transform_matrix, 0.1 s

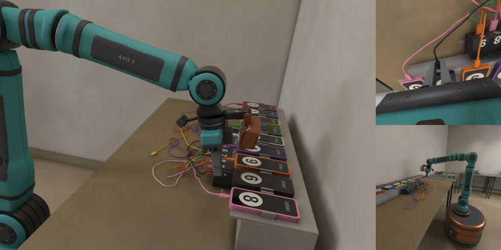R 647 -130 121, 23 -6 -97, 26 97 0, 11. Camera 495 -807 513, 8 92 -37, 99 -5 10
matrix: -0.938 0.259 0.231 0.647 0.251 0.966 -0.063 -0.130 -0.239 -0.001 -0.971 0.121; gripper: 0.011

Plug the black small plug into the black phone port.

matrix: -0.937 0.259 0.233 0.655 0.251 0.966 -0.065 -0.133 -0.242 -0.002 -0.970 0.119; gripper: 0.000
